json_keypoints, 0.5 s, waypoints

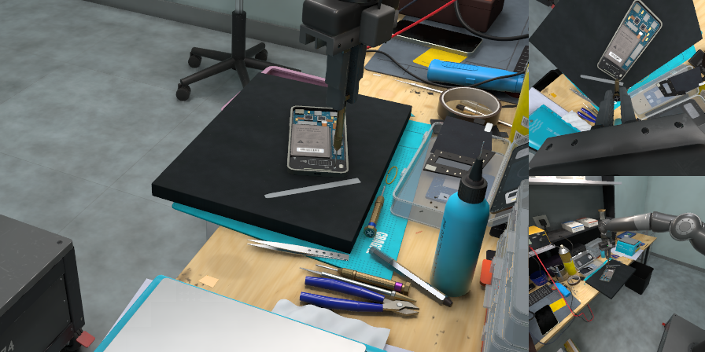R 839 34 130, 0 1 -100, 34 94 1, 13. Camera 1056 -688 532, -32 76 -57, 91 42 4
{"arm": {"points": [839.4, 33.3, 250.2, 833.4, 18.6, 130.1, 844.5, 49.6, 130.3]}}

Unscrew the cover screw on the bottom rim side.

{"arm": {"points": [839.7, 32.9, 260.4, 835.2, 19.5, 140.3, 842.1, 47.7, 140.4]}}
